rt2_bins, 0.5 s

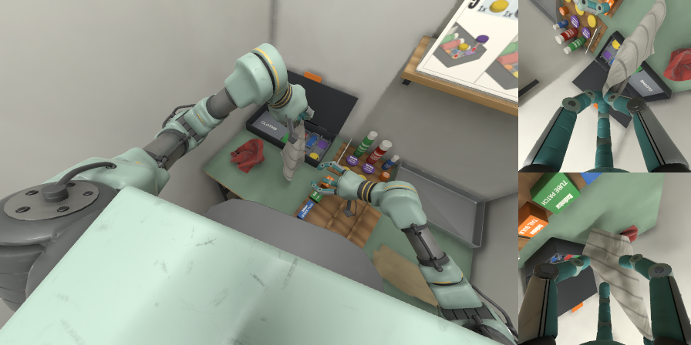R 450 -63 961, 35 72 -60, -26 69 68, 49, tips 0 -33 147, 28 16 146, -28 16 147. L 503 65 1153, 56 -30 -77, -63 46 -63, 0, tips 0 5 147, 7 -6 148, -3 -4 147. Base. Head 22 60. Camera 88 25 1526, 46 19 -87, 38 -93 0

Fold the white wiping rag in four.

0 130 127 129 132 130 130 166 128 128 128 128 128 128 128 128 128 127 130 128 167 114 71 202 128 128 128 128 128 128 128 128 128 128 128 128 128 128
